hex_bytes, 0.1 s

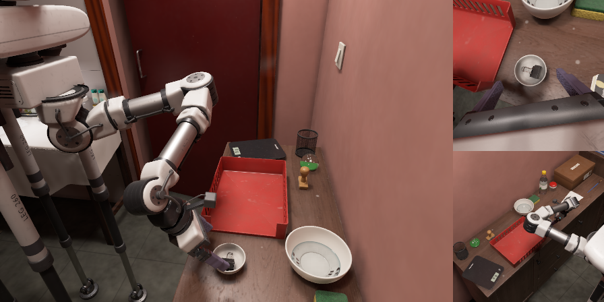R -42 509 436, 52 83 20, 35 0 -94, 110. Camera 592, -1 50 86, 100 3 0

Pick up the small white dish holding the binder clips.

7F38018A97FD8877F9000
